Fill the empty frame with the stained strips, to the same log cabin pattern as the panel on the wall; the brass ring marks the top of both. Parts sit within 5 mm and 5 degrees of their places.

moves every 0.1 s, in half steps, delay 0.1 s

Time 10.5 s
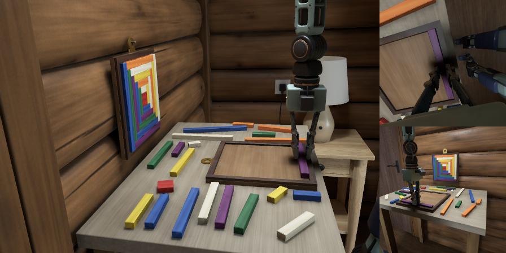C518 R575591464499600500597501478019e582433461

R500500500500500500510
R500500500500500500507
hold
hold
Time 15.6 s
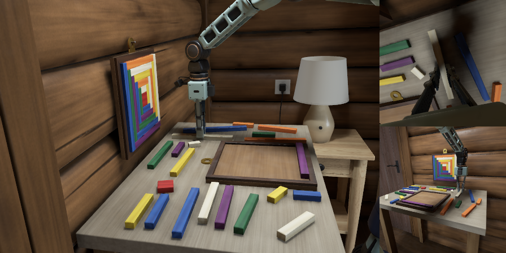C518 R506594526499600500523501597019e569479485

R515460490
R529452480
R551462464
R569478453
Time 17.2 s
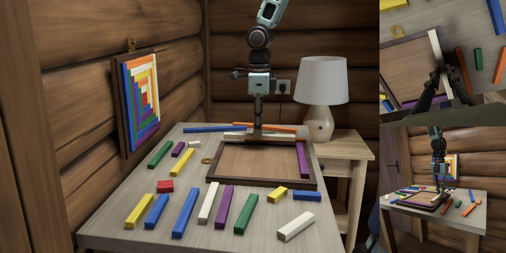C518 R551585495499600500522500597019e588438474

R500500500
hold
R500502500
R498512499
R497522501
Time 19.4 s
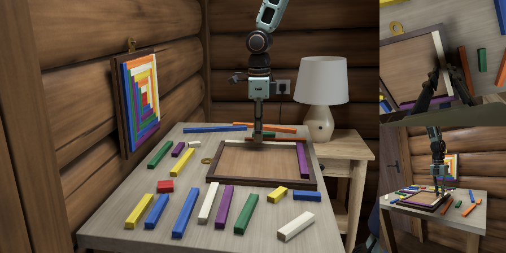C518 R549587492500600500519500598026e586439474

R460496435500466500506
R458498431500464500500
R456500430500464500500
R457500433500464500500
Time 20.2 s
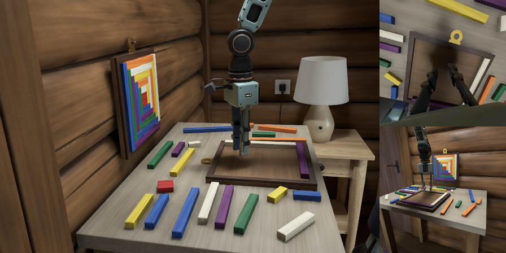C518 R530585462500600500464500593032e573440459

R457500433499466502500
R457500433500464500500
R458500431500464500500
R458500434499466502500
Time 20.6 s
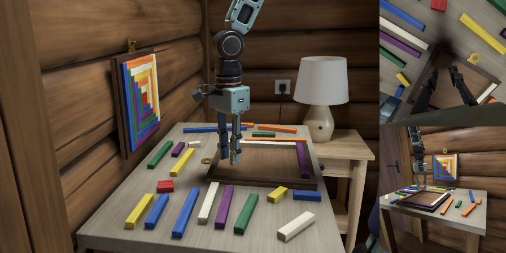C518 R522585449500600500443500582032e569442454

R458500434499466502500
R458500431500464500500
R456500430500464500500e476524482
R457500433500466500500
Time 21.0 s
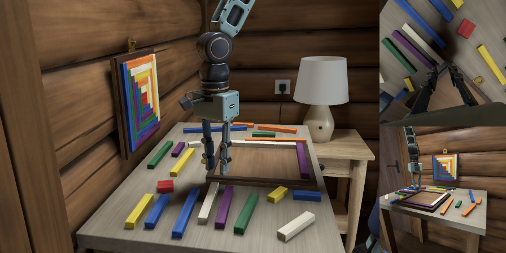C518 R513585434500600500424500564032e564445449

R457500433499466502500
R458502431499464502500
R458502434500464500500
R462504441500468500500
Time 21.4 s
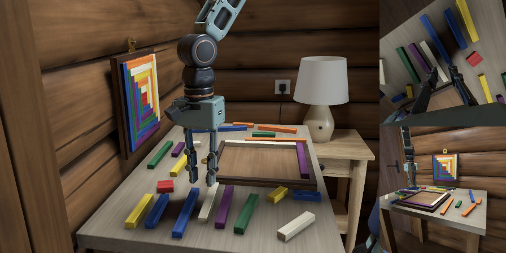C518 R504585420500600500409500542032e558451444

R467506448499474502500
R478508465499482502500
R486508476499488502500
R494506490
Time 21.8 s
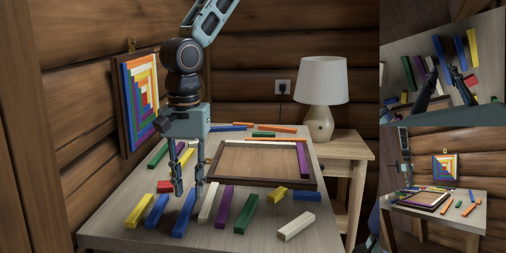C518 R496587409500600500403500523032e554457439

R497502496500498500500
hold
R500500500
hold
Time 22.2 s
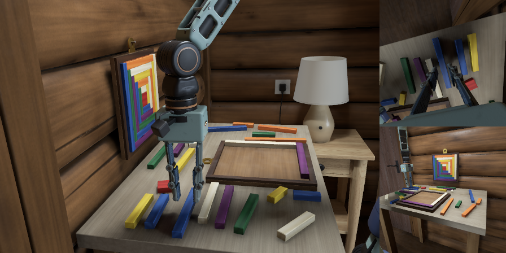C518 R496587407500600500402500521032e553459438

R500510500
R498522499
R498526499
R498522499
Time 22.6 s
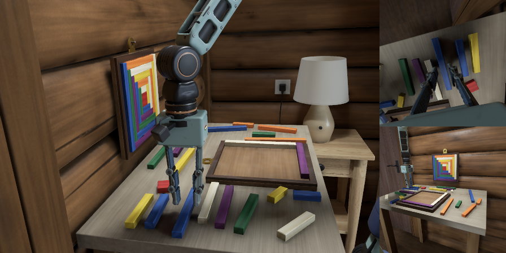C518 R495590407500600500402500521032e552460438

R500516500
R500510500
R500504500
hold
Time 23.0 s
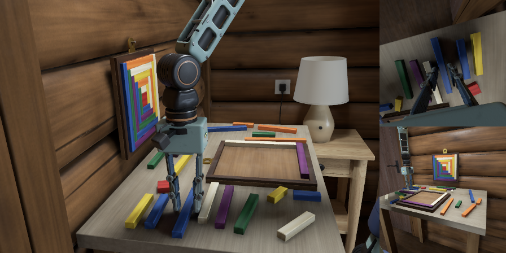C518 R495593407500600500402500521032e551463438

R500500500499500502482
hold
hold
hold
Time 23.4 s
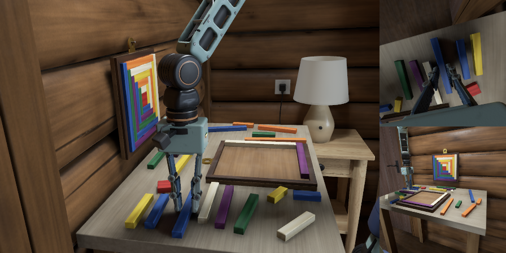C518 R495593407499600499402499521020e551463438

hold
hold
R500498500501500498494
R500486500
R504470502
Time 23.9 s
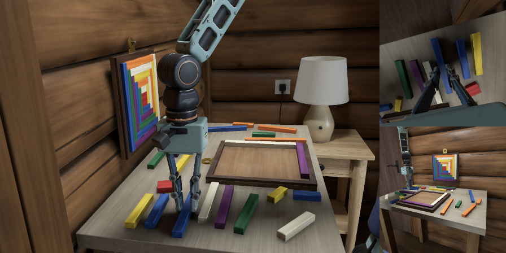C518 R495593407500600500402500521019e551463438

R519456515498500499500
R541452534497500496500
R563466552498502492500
R579482564499502490500
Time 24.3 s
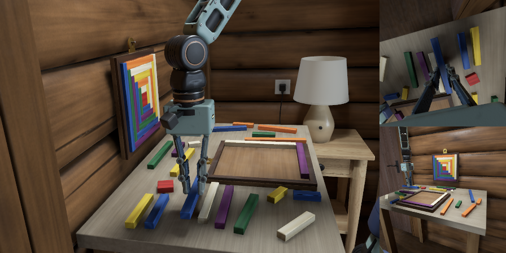C518 R501584412501600499402501521019e556455441

R588496568497500489500
R589498571498500487500
R589500571499500488500
R587500570499500488500
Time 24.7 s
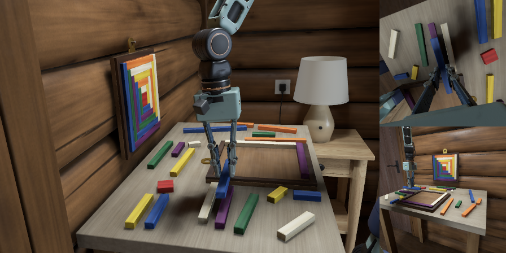C518 R520583427508600497403509521019e564447452

R589500571499500490500e542482552
R587500570497500489500
R587500570498502487500
R590500569499502488500
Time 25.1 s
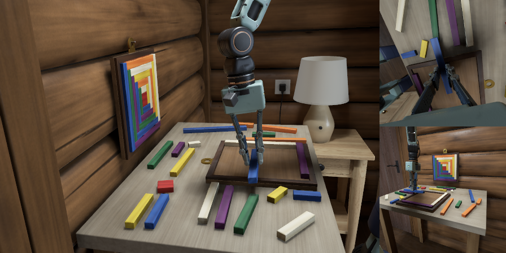C518 R539583442516599495404516521019e574442463

R588500568499500490500
R585500569499500490500
R578502563499500490500
R564504553499500490500
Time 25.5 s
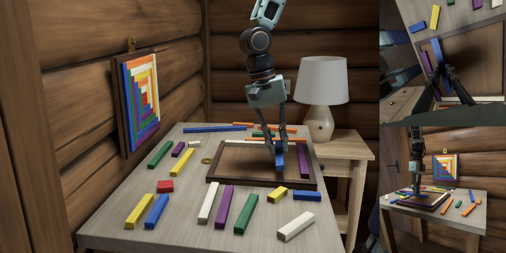C518 R558583457523597494405523522019e584439471

R546508536
R528508524500500496500
R512504511
hold
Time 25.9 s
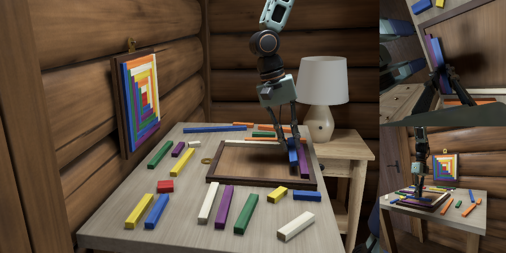C518 R567585465527596493406527522019e588439476

hold
hold
R499512497
R499524497
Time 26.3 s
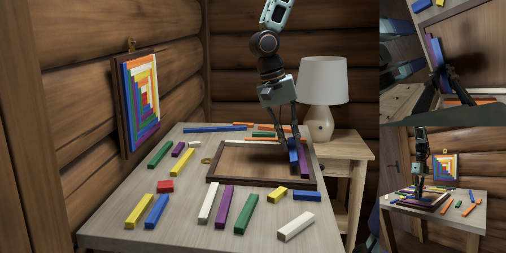C518 R567585465527596493406527522019e588439476

R501526498
R504520502
R505512503
R505506503
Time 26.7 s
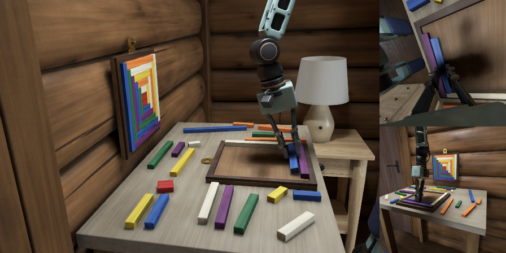C518 R568590464527596493406528522019e585443477

R501502503
R497500501
hold
R498500499500500500510
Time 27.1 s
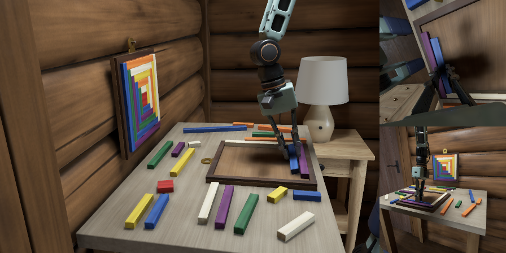C518 R568590465527596493406528522019e585443477

R500500500500500500507
hold
hold
R500498500
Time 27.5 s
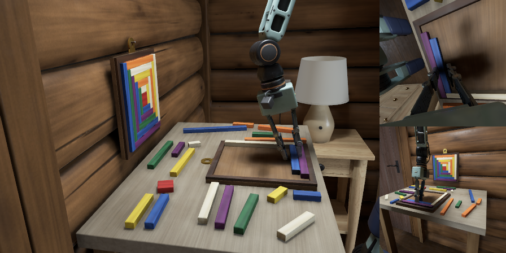C518 R568590465527596493406528522026e585443477

R497488501
R490476501502500501500
R464476503503502504500
R435482506501502507500
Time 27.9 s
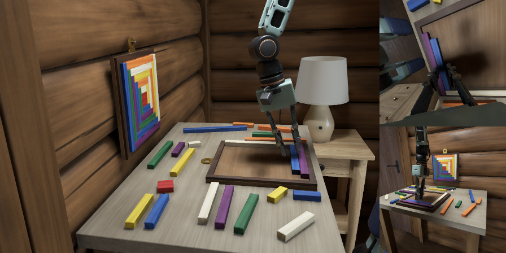C518 R566587465526596494406527522026e586441477

R412490511502502508500
R402496513501502510506
R396500512503502511500
R396502512503502511500
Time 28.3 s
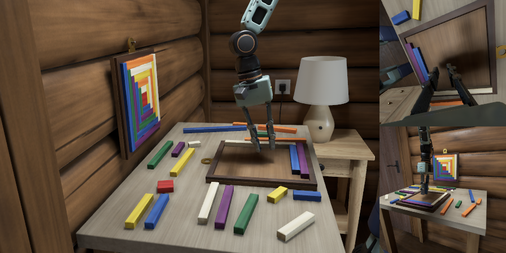C518 R547585467520598495405520524028e583443476

R398502513503502511500
R397500514502502513500e472534501
R395500513504502514500e471536498
R398500513505502512500
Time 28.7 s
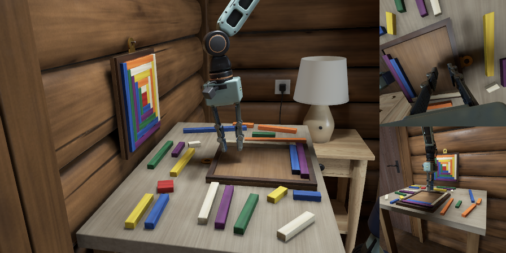C518 R524585470512599496404513526032e576451476

R396502512502502513500
R398502513502502513500
R410504510503502511500
R425506509503502511500
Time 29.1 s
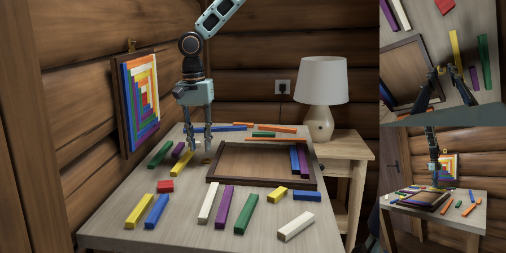C518 R502585473504600498404505527032e569460474

R446510507
R468510505502500505500
R486506501
R496502500
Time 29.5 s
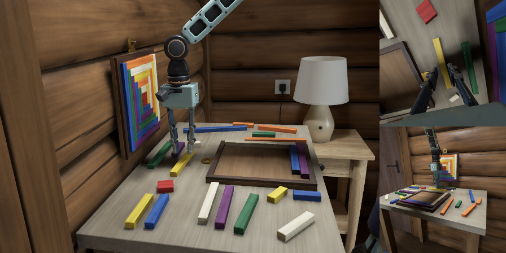C518 R491587474500600499404500528032e564467472

hold
hold
R502512501
R502522501
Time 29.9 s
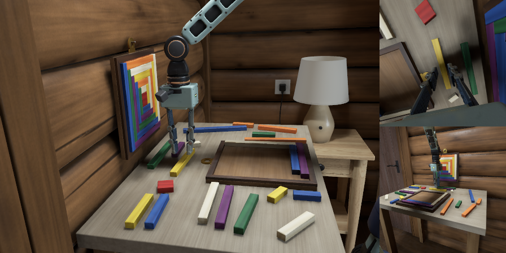C518 R491587474499600500404500528032e563467472

R500526500
R498522499
R500516500
R500510500
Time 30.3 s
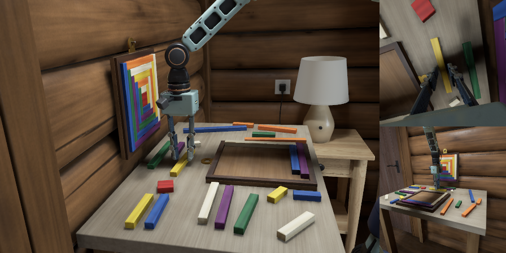C518 R491593474500600499404500528032e562470472

R500504500
hold
R500500500500500500482
hold
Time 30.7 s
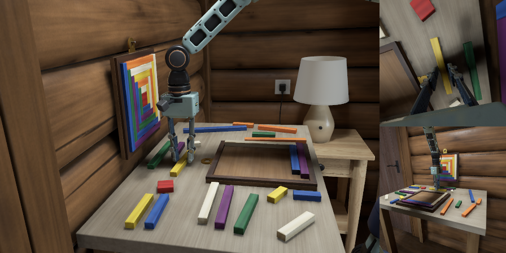C518 R491594474499600500404500528032e562471472

hold
hold
R500498500
R500486500500500500494
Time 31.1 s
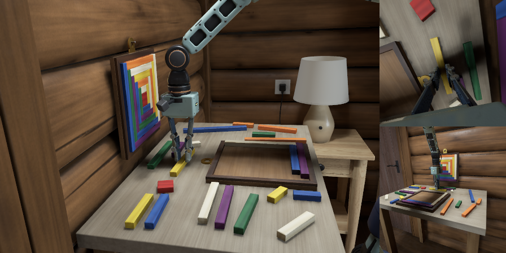C518 R491594474499600500404500528019e562471472

R503470499500502500500
R514460503503512499500
R530458507504522497500
R541468509505530498500
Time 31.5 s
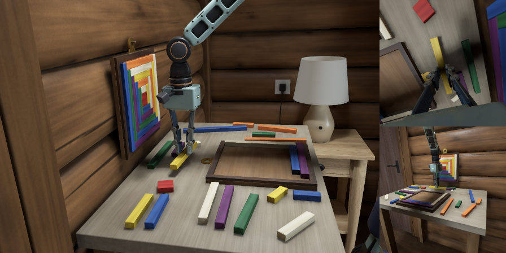C518 R493587474499600501406499534019e564466471

R546482511505536498500
R549490511507538499500
R551494512507538499500
R551498512507536499500
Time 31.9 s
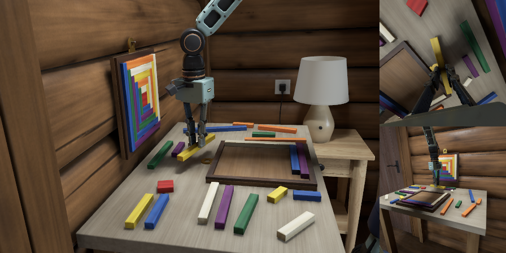C518 R503583477500600506418497557019e568455469

R551500512507536499500
R549500511507536499500e510472485
R549500511508538502500
R549500511508538502500
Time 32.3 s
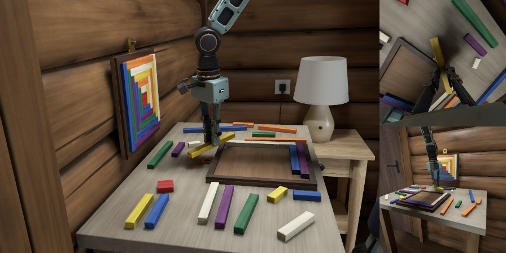C518 R514583479502599511437493577019e570448465

R551500512508538502500
R549498511508536502500
R549498511508536502500
R549500511507536504500
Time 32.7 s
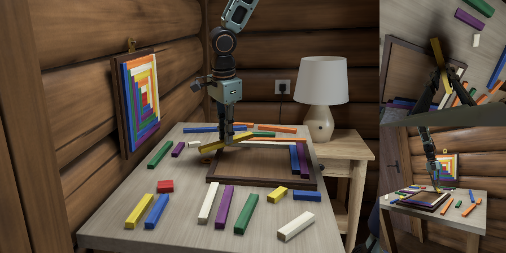C518 R525583481503599516461487591019e572443460

R551500512509536505500
R551500512509536505500
R549500511509538505500
R549502511509536505500
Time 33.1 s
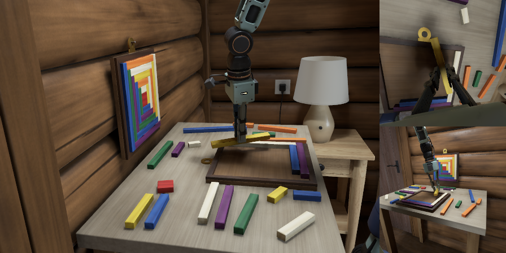C518 R536583484504598520488480597019e572438454

R548502512509534505500
R544502510509532505500
R536504508507528504500
R527506505505520503500
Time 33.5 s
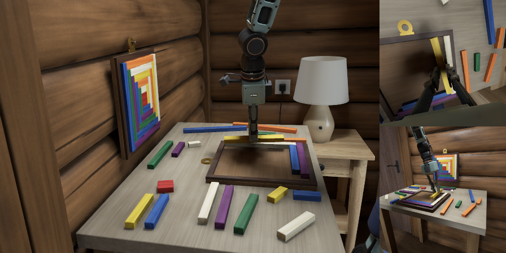C518 R546584486506597525514474596019e571436447

R516506504504512502500
R508504502
hold
R500500500500500500500
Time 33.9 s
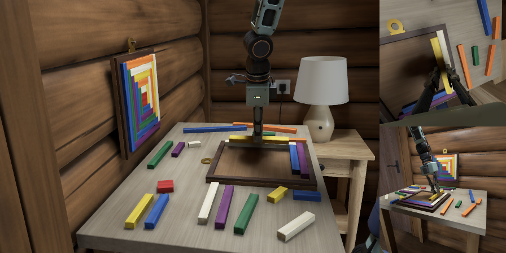C518 R549585487506596527522473594019e570437444

hold
R498502499
R498512499
R500520500499500502500
R502522501
R504520502
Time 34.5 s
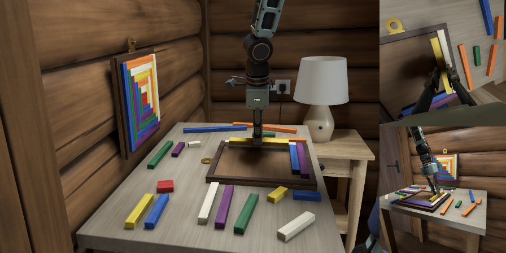C518 R549587487506596526522473594019e568439444

R504512502
R505506503
hold
R501502498
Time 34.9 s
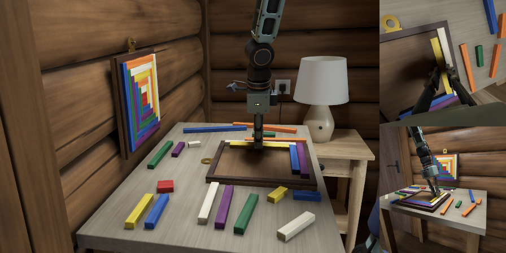C518 R549590487506596526522473594019e566441445

hold
R499500497500500500510
R500500500500500500507
hold
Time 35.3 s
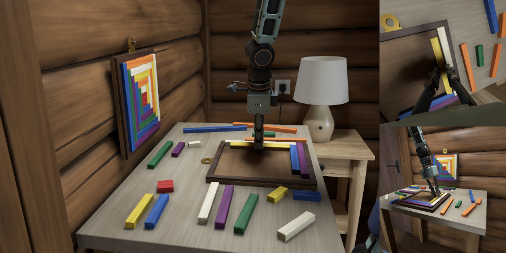C518 R550590487506596526522473594021e566441444

hold
R500498500
R499486497
R498476492499504502500
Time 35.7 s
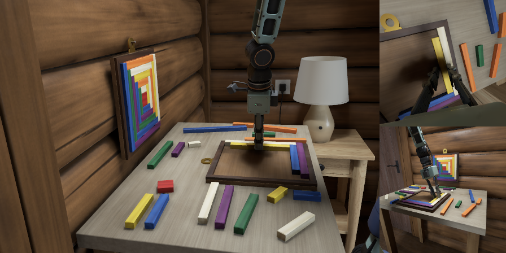C518 R550590487506596526522473594026e566441444

R495476477498514504500
R491482463499522506500
R486490449498528508500
R486496442497534510506
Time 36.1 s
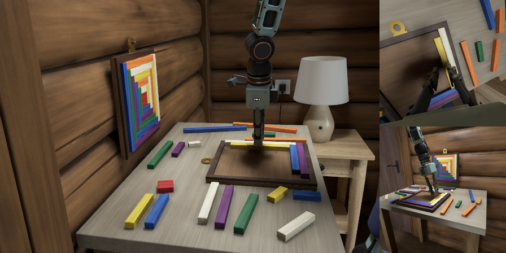C518 R548586482505597525531475592026e569437442

R484498441495534509500
R482500440495534509500
R482500440495534509500
R485500440495534509500
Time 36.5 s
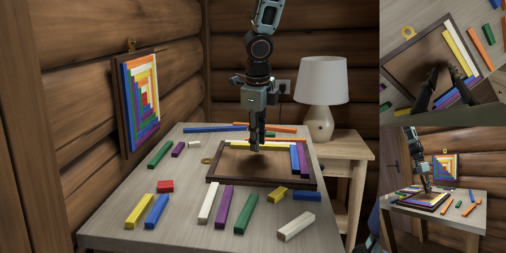C518 R545585470504598521555480581032e569436435

R485500440495536509500
R484500441496536507500
R484500441494534506500
R484500441494534506500
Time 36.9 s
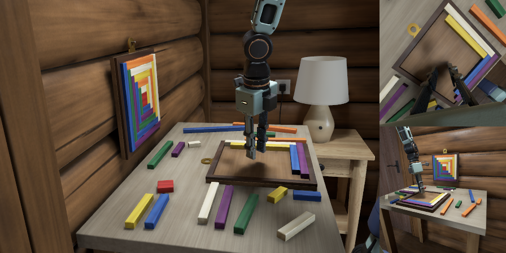C518 R542585457504598517576486564032e568435427

R482500440496536507500
R483500439496536507500
R485500440494534506500
R484500441494534506500
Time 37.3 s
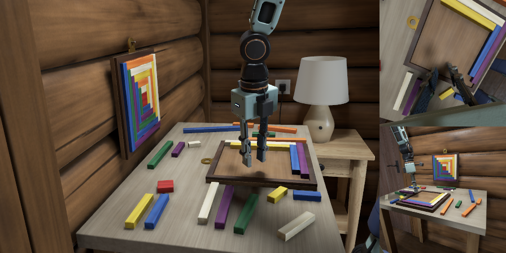C518 R538585443503599513591492541032e568435420

R484500441494536506500
R485502440495536504500e501502478
R485500440494534503500e502502480
R482500440494534503500
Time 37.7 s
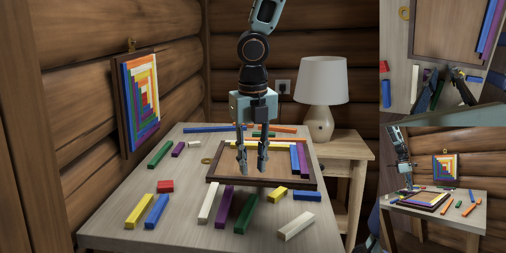C518 R535585430502600509599497516032e568436413

R483500439494536503500
R482502440495536504500
R484502441495536504500
R486504442494534503500
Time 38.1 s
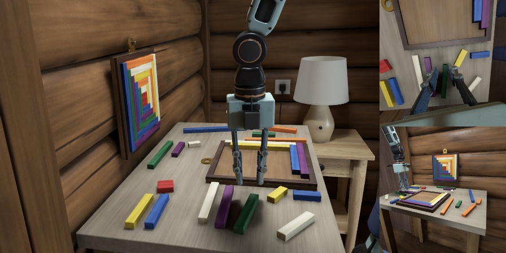C518 R531585417501600505599499489032e569437406

R486504447494530503500
R487506457495526502500
R492508468497518501500
R494510481497512501500
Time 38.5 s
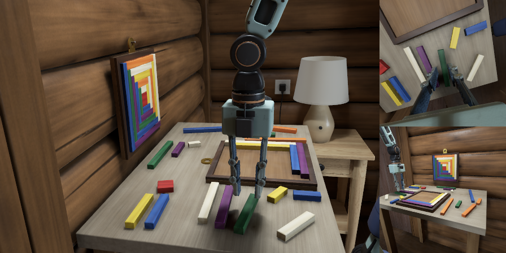C518 R528586406500600501594500466032e569439400

R499506490
hold
R500500500500500500500
R500500500
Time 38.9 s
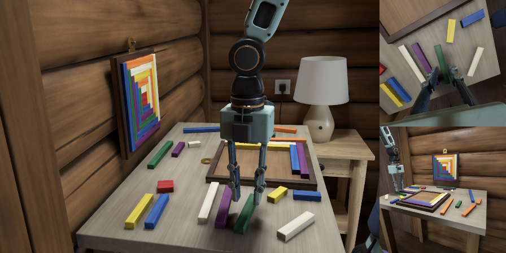C518 R527587403500600500592500461032e568440399

hold
R500502500
R500512500
R500522500
R500524500
